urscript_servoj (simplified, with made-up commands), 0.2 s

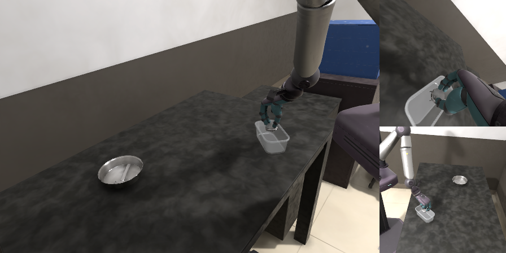R joints -69 49 -38 128 -22 -26 46, 411 221 91, 3 -6 -100, 90 43 0, 21, tips 16 29 124, 24 65 125, 6 67 125, -10 43 56, -22 42 51. Torso joints 718. Camera -364 513 537, 88 1 -48, -4 -99 -9
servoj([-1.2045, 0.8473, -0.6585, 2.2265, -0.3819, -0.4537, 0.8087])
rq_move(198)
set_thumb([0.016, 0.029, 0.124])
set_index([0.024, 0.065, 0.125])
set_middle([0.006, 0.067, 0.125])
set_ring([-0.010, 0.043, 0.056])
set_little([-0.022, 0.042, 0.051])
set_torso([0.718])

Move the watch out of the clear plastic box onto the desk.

servoj([-1.3256, 0.8397, -0.6524, 2.1826, -0.2723, -0.3324, 0.8409])
rq_move(237)
set_thumb([0.017, 0.039, 0.121])
set_index([0.023, 0.063, 0.124])
set_middle([0.006, 0.061, 0.123])
